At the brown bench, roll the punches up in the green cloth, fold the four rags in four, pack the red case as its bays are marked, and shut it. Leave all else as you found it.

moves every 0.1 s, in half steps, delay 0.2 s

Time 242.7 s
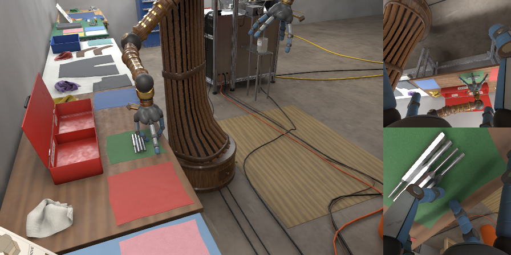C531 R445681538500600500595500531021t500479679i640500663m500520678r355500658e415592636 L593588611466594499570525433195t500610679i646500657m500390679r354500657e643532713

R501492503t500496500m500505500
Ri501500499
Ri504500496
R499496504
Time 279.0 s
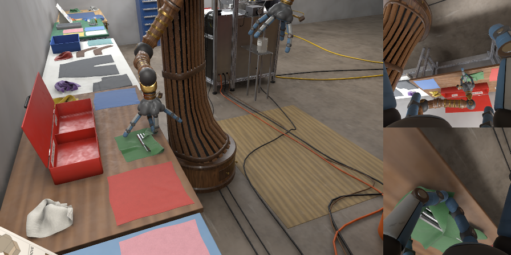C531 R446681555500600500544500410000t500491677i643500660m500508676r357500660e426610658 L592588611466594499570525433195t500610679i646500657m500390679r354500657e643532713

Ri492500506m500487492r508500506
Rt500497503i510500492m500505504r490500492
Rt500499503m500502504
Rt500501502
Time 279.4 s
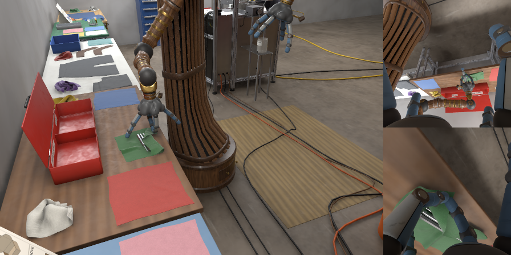C531 R446681555500600500544500410000t500492676i634500667m500506675r366500667e426610658 L592588611466594499570525433195t500610679i646500657m500390679r354500657e643532713

Rt500504501m500497501
Rt500505500i501500499m500494502r499500499
R499496502t500506500m500493501
R499492504t500508499m500492498
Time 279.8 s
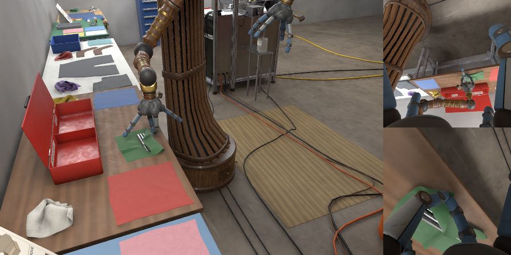C531 R446681555500600500544500410000t500492680i646500658m500508680r354500658e426610658 L592588611466594499570525433195t500610679i646500657m500390679r354500657e643532713

R499488502m500494496
R499482502t500503498m500503500
R499484504t500500497m500505500
R494488504500496500500t500496497m500506497
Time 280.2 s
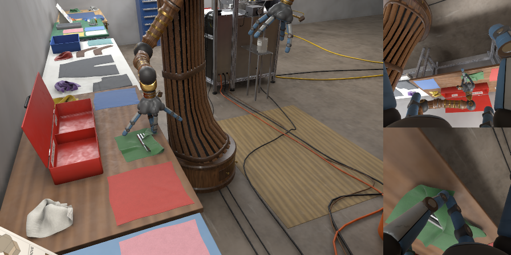C531 R446679555500600500544500410000t500493682i646500658m500508682r354500658e426610658 L592589611466594499570525433195t500610679i646500657m500390679r354500657e643532713

R492492504500494500500t500495500m500500497
R492494504500492500500t500493499m500504497
R494494504500492500500t500498499m500500499
R495494502500494500500t500495499m500506500e500500496
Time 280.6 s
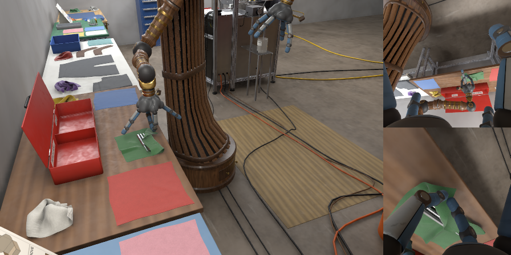C531 R445677555500600500547500412003t500489680i646500657m500511680r354500658e424609658 L592588611466594499570525433195t500610679i646500657m500390679r354500657e643532713

R495494502500494500500t500497500m500504500
R494494504500494500500t500492500m500509500
R492494504500494500500t500497500m500504500
R492494504500494500500t500493500m500508500
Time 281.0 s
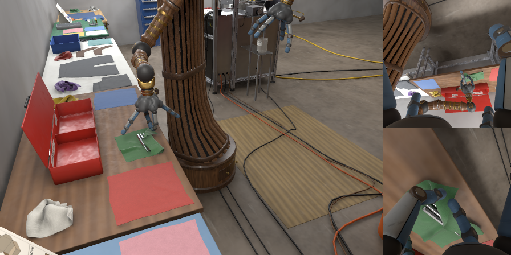C531 R444676556500600500551500414012t500484679i646500657m500516679r354500658e423608658 L592589611466594499570525433195t500610679i646500657m500390679r354500657e643533713

R492494504500494500500t500496500m500504500
R492494504500494500500t500492500m500509500
R494494504500492500500t500497500m500504501
R494492504498492499500t500493500m500508500
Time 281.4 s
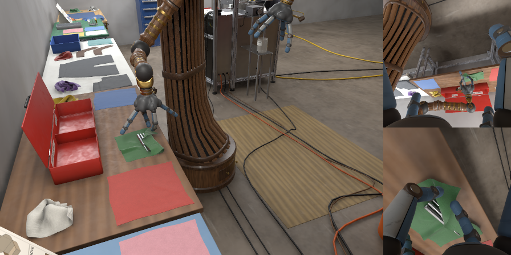C531 R442676556500600500555500417027t500477679i646500657m500523678r354500658e422607658 L592588611466594499570525433195t500610679i646500657m500390679r354500657e643533713

R495494502t500494500m500506500
hold
hold
hold
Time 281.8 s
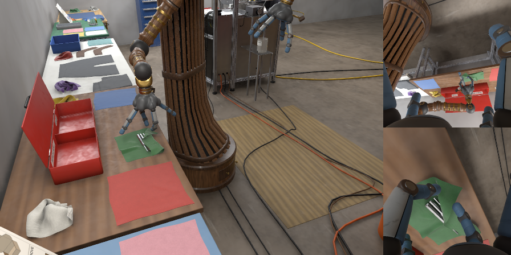C531 R441675556500600500559500419042t500469679i646500657m500531678r354500658e420606659 L592588611466594499570525433195t500610679i646500657m500390679r354500657e643533713

hold
R497494501500486500500t500497500m500503500
R494492498498470499500
R493492495496466499500t500495500m500505500
R495492496496466499500t500498500m500503500
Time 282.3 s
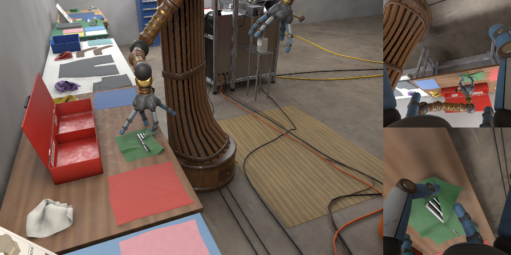C531 R441675556500600500562500422046t500467679i646500657m500533679r354500658e420605659 L593589611466594499570525433195t500610679i646500657m500390679r354500657e643533713

R495492496496466499500t500496500m500505500
R495492496496468499500m500503500
R493490495496468499500t500495500m500505500
R495490496496466499500t500497500m500503500
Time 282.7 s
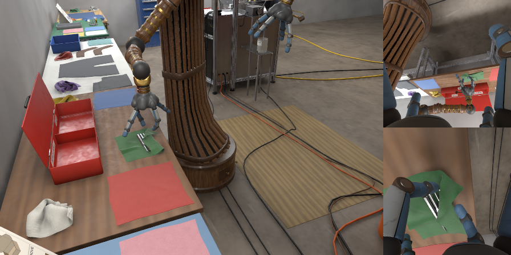C531 R440673554501600497580498441055t500463679i646500657m500537679r354500658e415601658 L592588611466594499570525433195t500610679i646500657m500390679r354500657e643533713

R495492496496466499500t500495500m500505500
R495492496496468499500t500498500m500503500
R493492495496468499500t500495500m500505500
R493492495498468499500t500497500m500503500
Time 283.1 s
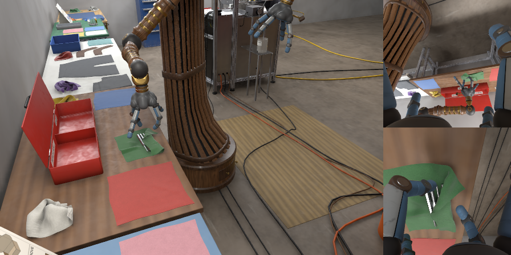C531 R439672553502600496593496463065t500458679i646500657m500542679r354500658e411596657 L592588611466594499570525433195t500610679i646500657m500390679r354500657e643533713

R495496496497466501500t500496500m500504500
R495500496497466501500
R494502498497466501500t500497500m500503500
R493500497497466501500m500503500e496490488
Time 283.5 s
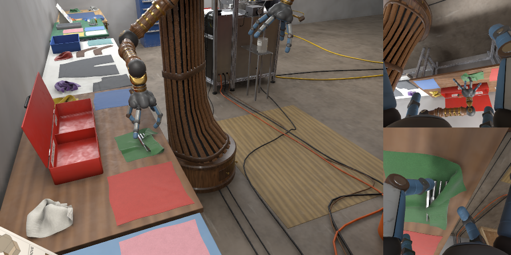C531 R438671551504600495599496488074t500453679i646500657m500547679r354500658e407592655 L592588611466594499570525433195t500610679i646500657m500390679r354500657e643533713

R494502498497466501500t500497500m500503500e507504492
R497502497497466501500m500503500e513512494
R497502497499466502500t500497500m500503500
R495500496499468502500e499494487
